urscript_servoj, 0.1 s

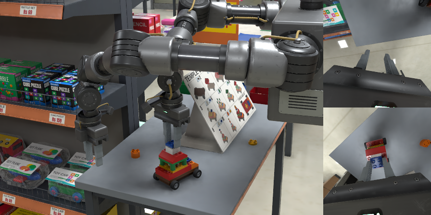R joints 98 -18 -107 85 -71 9 -48, 421 115 137, 0 0 -100, 88 -48 0, 31. L joints 97 14 -125 65 -61 20 -155, 640 221 100, 0 0 -100, -88 48 0, 42. Torso joints 743. Base. Camera -15 1354 788, 33 -87 -38, -94 -34 -4
servoj([1.7141, -0.3186, -1.8604, 1.4791, -1.2452, 0.1619, -0.8388]) # right
rq_move(184) # right
servoj([1.6911, 0.2484, -2.1899, 1.1269, -1.0712, 0.3499, -2.7136]) # left
rq_move(157) # left
set_torso([0.743])
set_base([0.000, 0.000, 0.0000])

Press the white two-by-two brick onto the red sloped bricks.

servoj([1.6947, -0.3214, -1.8777, 1.4671, -1.2347, 0.1497, -0.8480]) # right
rq_move(255) # right
servoj([1.6894, 0.2461, -2.1917, 1.1200, -1.0706, 0.3536, -2.7171]) # left
set_base([0.000, 0.000, -0.0002])
